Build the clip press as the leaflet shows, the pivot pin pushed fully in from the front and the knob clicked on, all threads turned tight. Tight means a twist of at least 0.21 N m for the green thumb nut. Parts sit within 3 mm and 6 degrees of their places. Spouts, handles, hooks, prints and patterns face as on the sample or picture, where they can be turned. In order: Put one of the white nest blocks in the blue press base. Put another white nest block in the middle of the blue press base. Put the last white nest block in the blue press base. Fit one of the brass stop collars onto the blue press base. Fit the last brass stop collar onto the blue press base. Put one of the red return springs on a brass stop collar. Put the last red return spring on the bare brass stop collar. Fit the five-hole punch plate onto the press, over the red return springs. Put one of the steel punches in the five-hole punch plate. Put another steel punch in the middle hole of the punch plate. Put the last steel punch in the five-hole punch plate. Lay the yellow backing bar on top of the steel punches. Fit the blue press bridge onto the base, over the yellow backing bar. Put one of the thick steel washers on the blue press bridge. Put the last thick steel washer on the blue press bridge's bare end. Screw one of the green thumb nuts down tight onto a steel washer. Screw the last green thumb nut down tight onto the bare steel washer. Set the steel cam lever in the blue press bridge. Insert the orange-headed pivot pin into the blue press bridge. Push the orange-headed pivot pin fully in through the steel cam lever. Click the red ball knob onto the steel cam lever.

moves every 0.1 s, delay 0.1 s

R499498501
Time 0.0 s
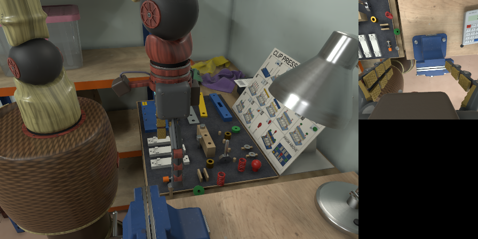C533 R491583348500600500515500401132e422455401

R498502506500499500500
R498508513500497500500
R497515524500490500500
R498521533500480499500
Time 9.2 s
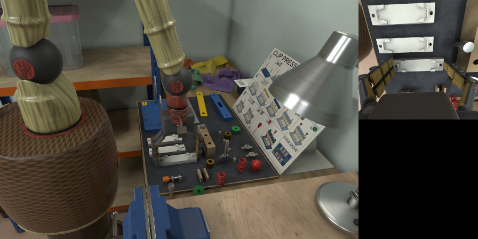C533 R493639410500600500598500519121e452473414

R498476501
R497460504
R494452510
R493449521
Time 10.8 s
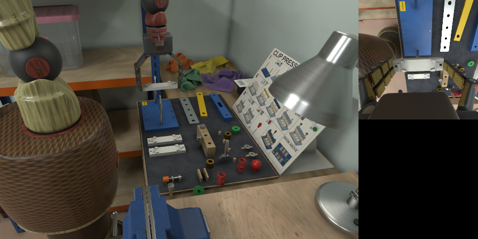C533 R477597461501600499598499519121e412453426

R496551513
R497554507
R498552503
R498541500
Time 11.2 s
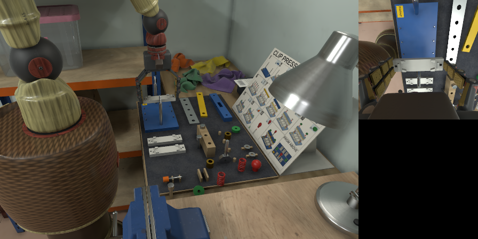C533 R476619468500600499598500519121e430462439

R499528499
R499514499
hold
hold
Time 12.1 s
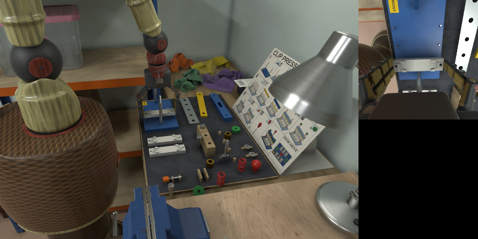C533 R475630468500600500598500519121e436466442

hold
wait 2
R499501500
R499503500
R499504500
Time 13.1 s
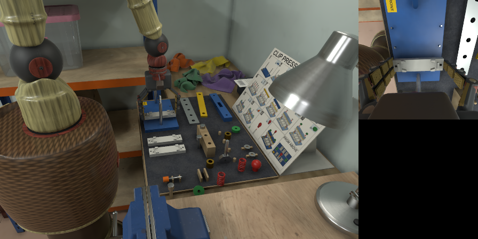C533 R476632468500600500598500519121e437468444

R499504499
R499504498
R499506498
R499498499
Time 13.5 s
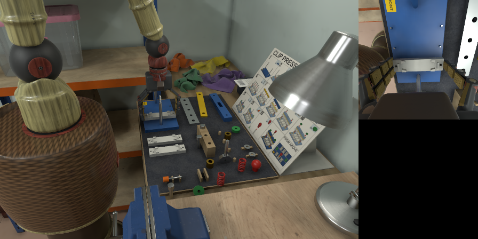C533 R476633468499600500598501519121e439469444

hold
hold
hold
R499499498500500500500
hold
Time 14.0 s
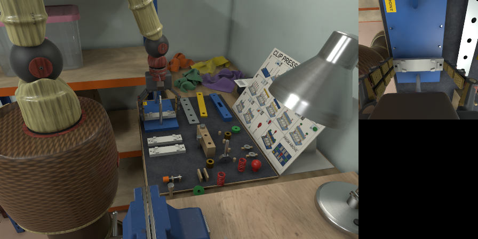C533 R476633468500600500598500519121e438469444

R498498498
hold
hold
R499500499
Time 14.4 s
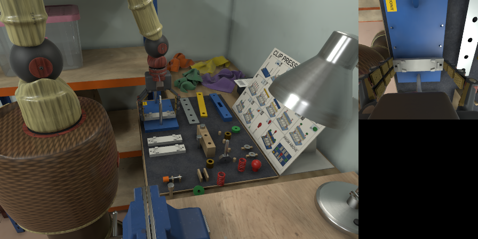C533 R475633468500600500598500519121e438468444

R499503499
R499504499
R499505499
R499505499
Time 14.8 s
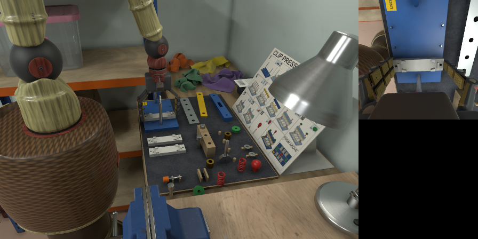C533 R475634468500600499598500519121e439469445

R499505499
hold
R499498499
hold
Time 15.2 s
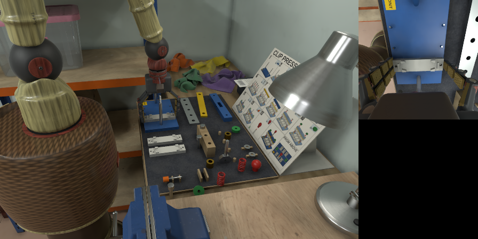C533 R475635468500600500598500519121e440470445

hold
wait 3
R499499499500500500511
hold
R499498499
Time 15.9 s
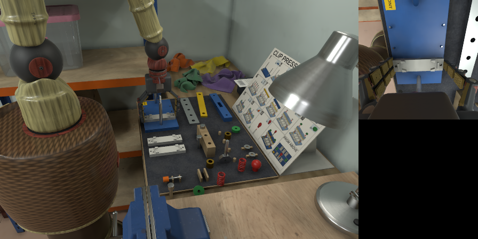C533 R475635468500600499598500519121e440470445

hold
hold
hold
hold
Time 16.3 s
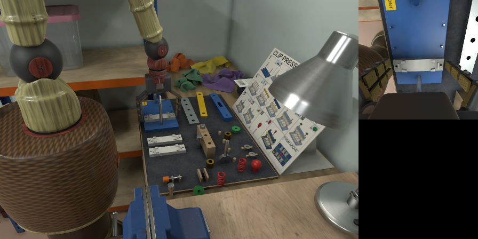C533 R475635468500600499598500519132e439470445

hold
R499489499
R500481496
R502480485
R504488471
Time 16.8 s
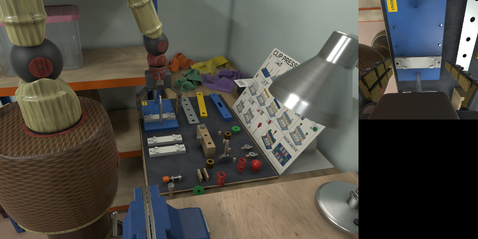C533 R476630466500600499598500519132e436466441

R508497457
R509504447500500500500
R510507442
R510507442
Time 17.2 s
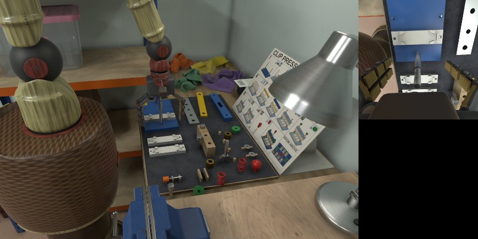C533 R479630449500600501598500519132e437466434

R509507443
R509506446
R507505456
R504503468
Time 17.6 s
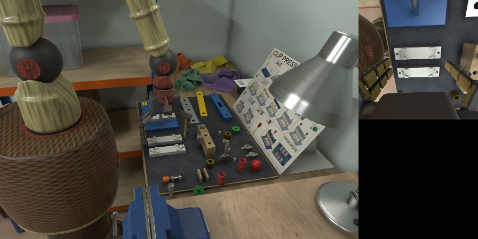C533 R484633425500600501598500519132e443467422

R502501483
hold
hold
hold
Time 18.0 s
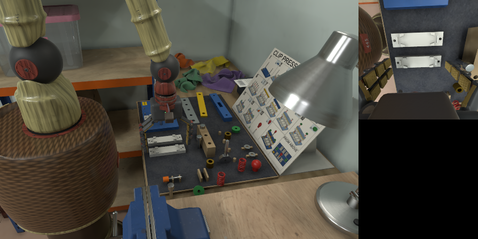C533 R485634421500600500598500519132e444468420

R499505500
R499511500
R499512500
R499508500
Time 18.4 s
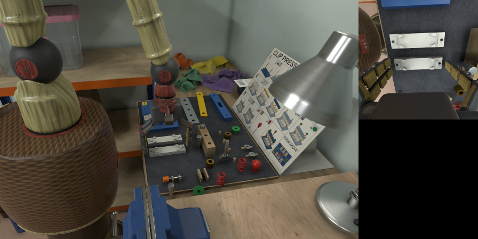C533 R485638422500600500598500519132e447470420

R499504499
hold
hold
R499498499500500500479
hold
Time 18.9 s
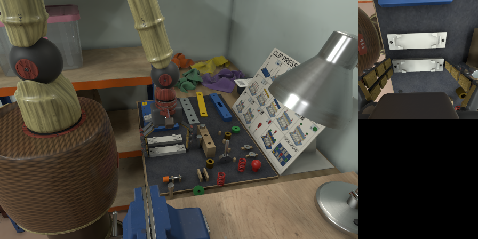C533 R484639421500600500598500519132e448471420

hold
R499499500
hold
hold
hold
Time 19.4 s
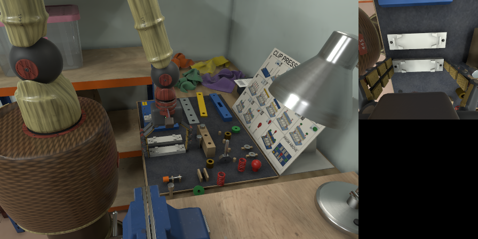C533 R484639422500600499598500519122e448471420

hold
hold
hold
hold
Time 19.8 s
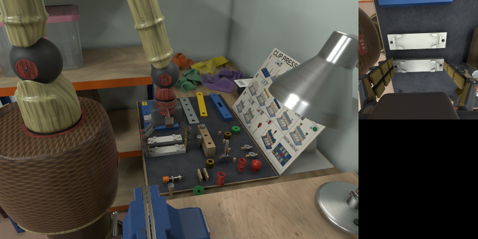C533 R484639422500600499598500519121e448471420

hold
R499487499
R499474500
R499457502
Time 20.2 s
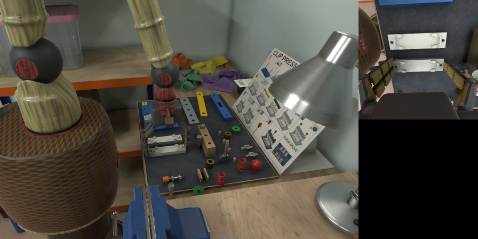C533 R484638422500600499598500519121e447470420

R497447506
R496442512
R495443518
R494449528
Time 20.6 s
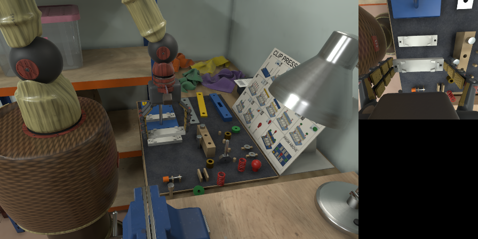C533 R484618424501600499598499519121e428459421

R492456538
R491469547
R490480554
R489491557
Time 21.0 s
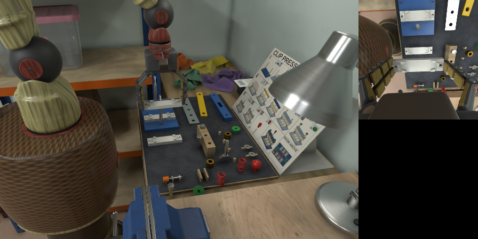C533 R481601438501600498598500519121e412454422

R488498558502500500500
R488509557
R489518554
R490532545
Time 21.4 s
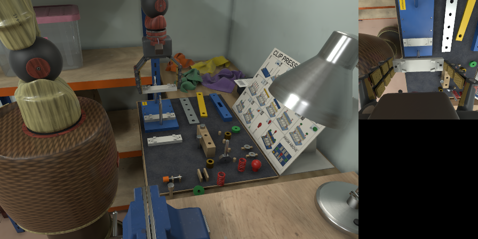C533 R476601465501600498598499519121e416455430

R493543536
R495551523
R497552514
R497543506
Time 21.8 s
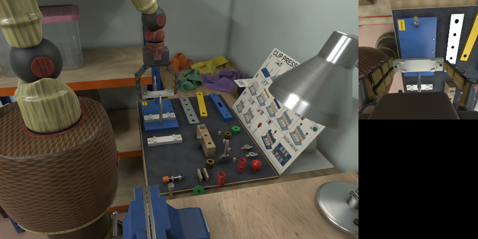C533 R474619478500600499598500519121e430463444

R498530501
R498515499
hold
hold
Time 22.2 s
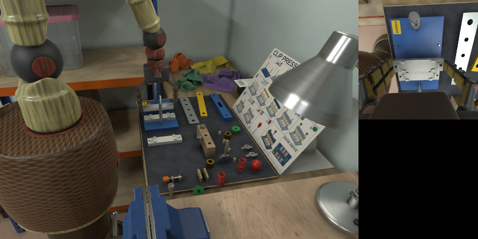C533 R473630479501600500598499519121e435468448

hold
hold
R500501499
R500503499
